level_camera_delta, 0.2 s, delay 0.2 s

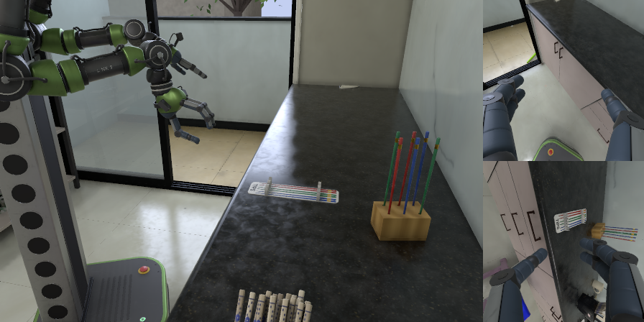R -113 362 989, 72 67 -19, 64 -75 -18, 49, tips 0 -34 145, 12 33 146, -12 33 146. L -181 285 1406, 61 64 46, 60 0 -80, 119, tips 0 68 146, 12 -67 147, -12 -67 147. Base. Camera 727, 0 42 91, 100 1 0

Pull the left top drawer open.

R501500506499500500501t500500500i500501500m500501500 L501502506500500500501t500500500i500500500m500500500 B500501500
